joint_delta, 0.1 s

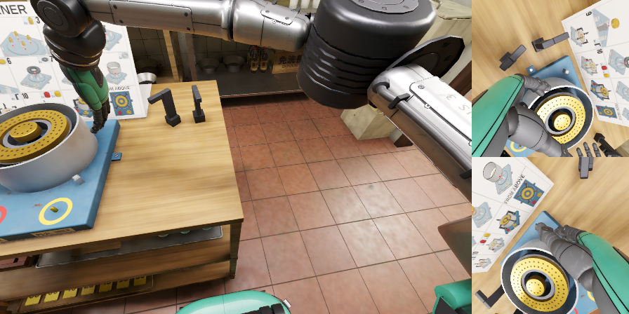R joints 107 -4 -92 67 92 -58 158, 543 264 183, 12 91 -39, 28 -41 -87, 27, tips 68 88 87, 31 126 112, 6 134 118, -20 126 114, -45 107 98. L joints 33 77 1 83 100 -91 98, 510 464 210, 37 -85 -38, -18 -47 86, 96, tips 15 12 123, 24 -106 124, 6 -106 125, -10 -40 66, -22 -39 60. Torso joints 220. Base. Head -10 42. Camera 147 -14 424, 62 -13 -78, -17 -99 3

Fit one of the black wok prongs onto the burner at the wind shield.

R510533509525510471447501t500500500i500500500m499500500r500499500l500500500 L577479428534451493510486t500487502i500514502m500510500r500500500l501500500 B500500500
